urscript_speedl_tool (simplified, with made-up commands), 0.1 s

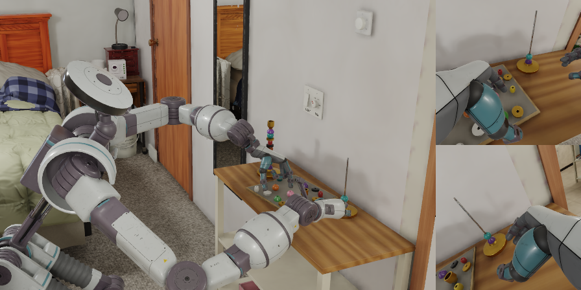R 392 887 1773, 5 50 86, 100 1 -6, 59, tips 22 19 153, 30 98 155, 6 98 154. L 237 884 1973, 14 87 -47, -94 -4 -34, 58, tips 21 -4 153, 22 -112 155, 8 -54 93. Base. Camera 1787, 0 34 94, 100 0 0

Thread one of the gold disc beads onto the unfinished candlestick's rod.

right: speedl(in_tool([0.000, 0.000, 0.000, 0.00, 0.00, 0.00]), a=5)
right: rq_move(129)
right: set_thumb([0.000, 0.000, 0.000])
right: set_index([0.000, 0.000, 0.000])
right: set_middle([0.000, 0.000, 0.000])
left: speedl(in_tool([-0.007, -0.027, 0.024, -0.42, -0.05, 0.50]), a=5)
left: rq_move(153)
left: set_thumb([0.005, -0.029, -0.030])
left: set_index([0.001, 0.033, 0.000])
left: set_middle([0.000, 0.000, 0.000])
set_base([0.000, 0.000, 0.00])
